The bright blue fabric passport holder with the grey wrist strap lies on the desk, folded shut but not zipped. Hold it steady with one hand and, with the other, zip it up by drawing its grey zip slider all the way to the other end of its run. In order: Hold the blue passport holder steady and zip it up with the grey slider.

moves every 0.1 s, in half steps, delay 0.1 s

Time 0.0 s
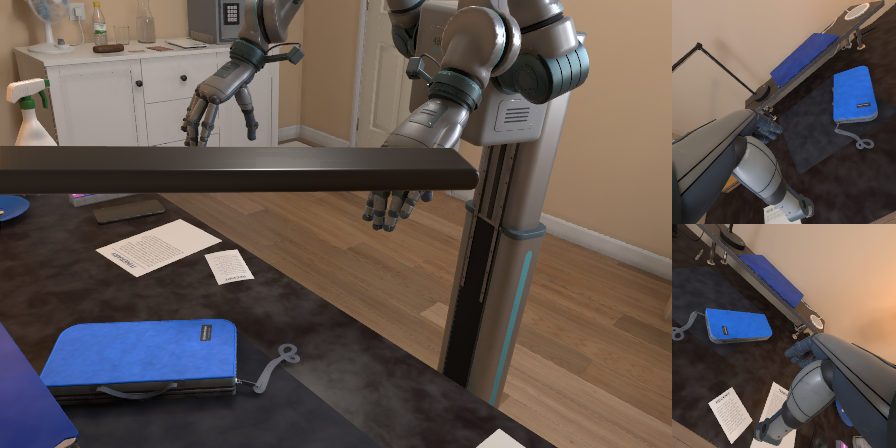C526 R456574484499600500431499428093t515490622i521603619m504605623r487605619l472601598e516478560 L525568410500600501569499572093t515510622i521397619m504395623r487394619l472398598e561472494

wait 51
Li498500500m500513501r500505502l500501500
Li496500500m500537495r500526502l501514506
Li495500500m501558477r501558487l504542504
Lm502550467r503563464l508559486
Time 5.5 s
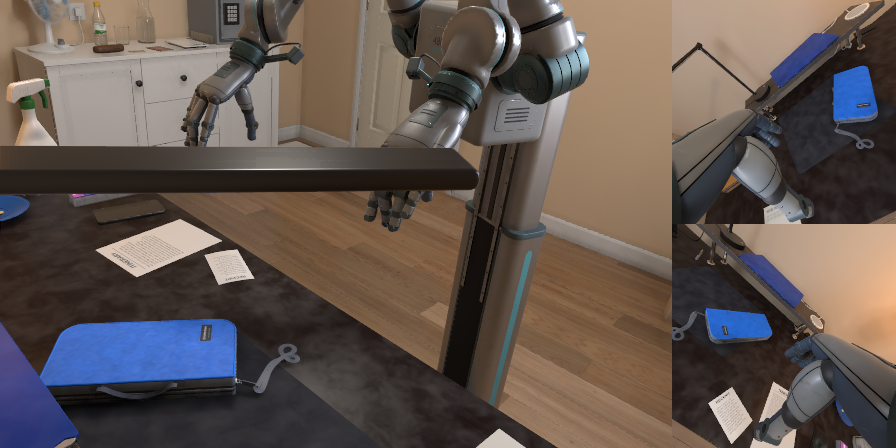C526 R456574484499600500431499428093t515490622i521603619m504605623r487605619l472601598e516478560 L525568410500600501569499572086t515510622i518397619m504422621r487413623l472408603e561472494

Lm502529471r504542459l509550468
Lr503515475l506525473
Lm501503493r501503492l503508483
Lm500501497r500501497
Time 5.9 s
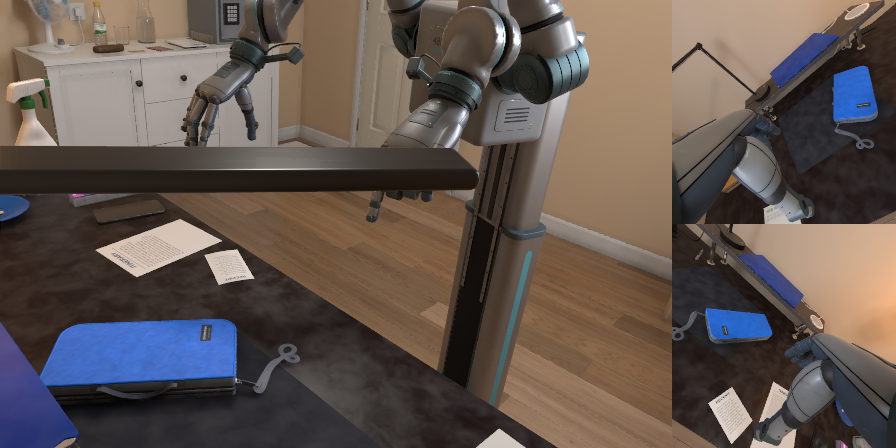C526 R456574484499600500431499428093t515490622i521603619m504605623r487605619l472601598e516478560 L525568410500600501569499572066t515510622i516397619m506463589r491467583l480466577e561472494

Lr500501495l501501496
Ri498500500m500487501r500495501l500499500
Ri496500500m500463495r500474502l501486506
Ri495500500m501442477r501442487l504458504
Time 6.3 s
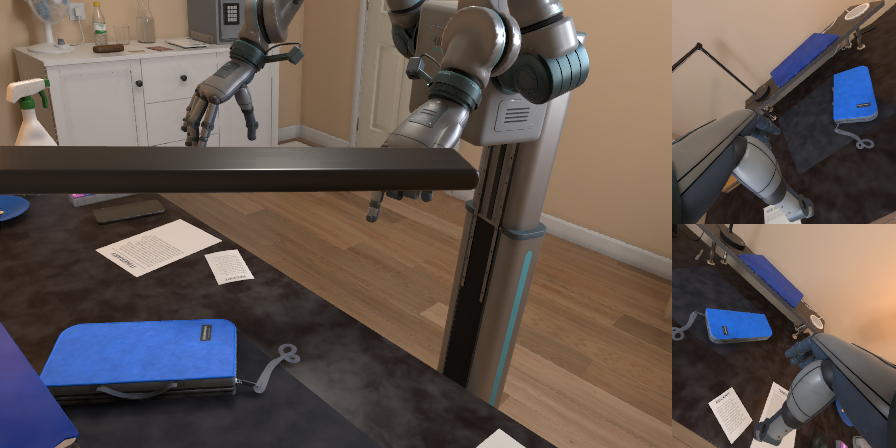C526 R456574484499600500431499428093t515490622i520603619m504597624r487601620l472600599e516478560 L525568410500600501569499572065t515510622i516397619m506463587r491468579l481468571e561472494

Rm502450467r503438465l508441486
Rm502471471r504459462l508450469
Rr503484472l506474470
Rm501496493l503492483
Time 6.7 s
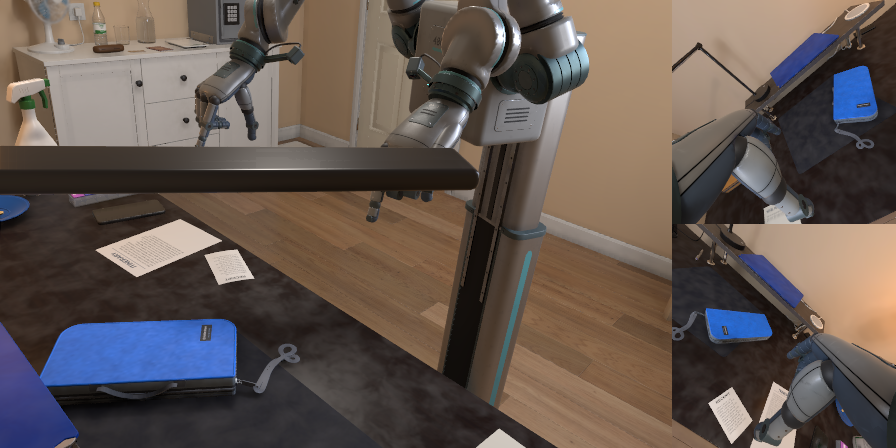C526 R456574484499600500431499428066t515490622i516603619m506538591r491534587l479536583e516478560 L525568410500600501569499572065t515510622i516397619m506463587r491468579l481468571e561472494

Rr500499495
R500504494t500511500i499491503r500499497l501499497 L492504498500504502500t500489500i499509503
R499510482496496502500t500512500i499489503l501500498 L474512493500510504500t500488500i499511503
R498516466494492504500t500511500i500489503 L453522486500516506500t500489500i500511503
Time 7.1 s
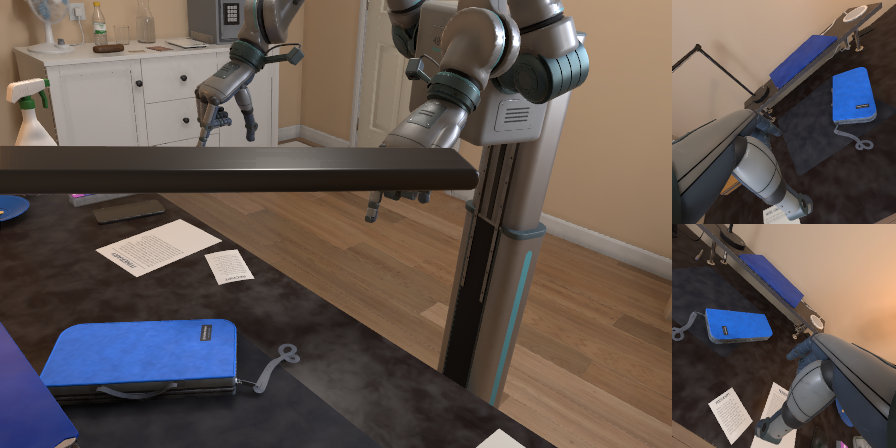C526 R456574483499600499431499427056t515496622i515598620m507536587r491532579l481532571e516478559 L524568410499600501571500571057t515504622i515402620m506463587r491468579l481468571e561472493

R496524454492492506500t500512500i500489502 L435530481498524508500t500488500i500511502
R496530446490490506500t500511500i500488501 L425536477498528510500t500489500i500512502
R495532440488488507500t500509500i500488501 L419540476499530512500t500491500i500512501
R495534436488486509500t500506500i500486500 L415540478499532512500t500494500i500512500e490530406
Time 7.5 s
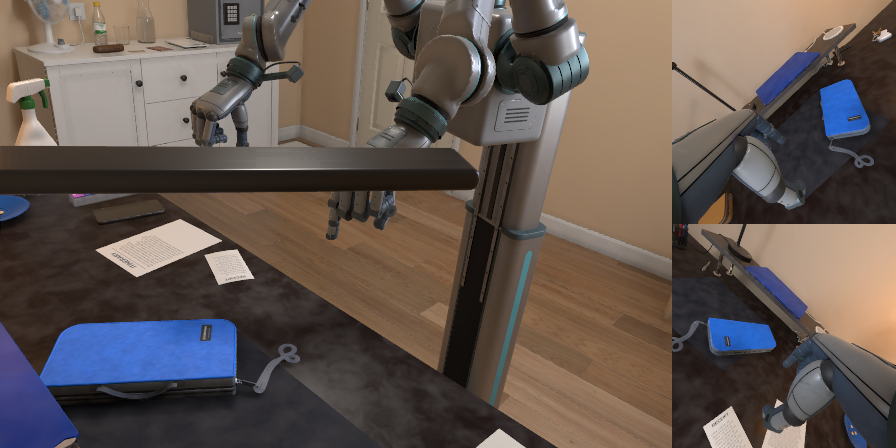C526 R455579473495600493437491423034t515510622i515583623m507536587r491531578l482532570e513483554 L509575405493600501582505557035t515490622i515417623m506463587r491468579l481468571e560473479

R495536434488486509500t500505500i500487500 L413540478499534512500t500495500i500509500
R497536432486486509500t500505500i500488500 L411540476499534514500t500495500i500508500
R495536432486488509500t500506500i500495500 L413540476499532514500t500494500i500510500
R495534436486488509500t500508500i500495500 L415540476497532514500t500492500i500507500
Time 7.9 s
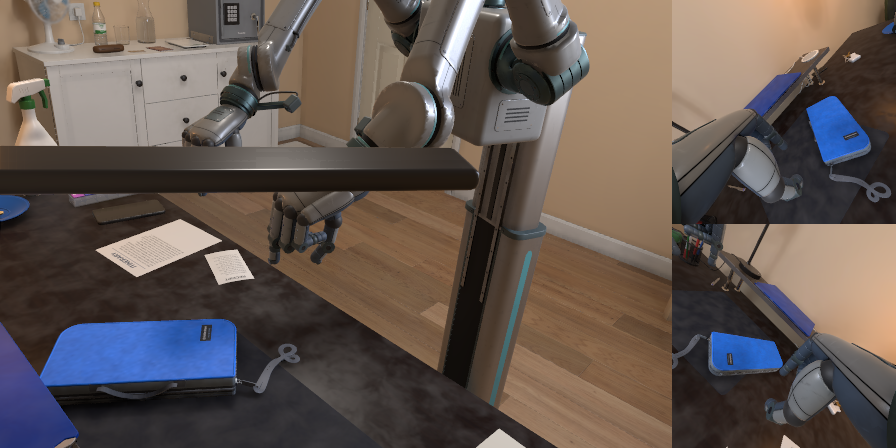C526 R454587458490598483446481418020t515517622i515567623m507536587r491531578l482533570e508492546 L490584400485599503593513535022t515483622i515429623m506463587r491468579l481468571e556482460

R495532440488488509500t500508500 L413540478497534514500t500492500i500505500
R495530444488488507500t500508500i500499500 L417538480499532512500t500489500
R496526450490490506500t501509497i502490498m500500499r500500498l501500499 L425534479499528512500t500492498i501510498m500501499r500501498l501500499
R496522458490492506500t500504500i500499500m500501500r500500499l501500500 L435528483498524510500t500497500i500501500m500501500r500501499l501500500
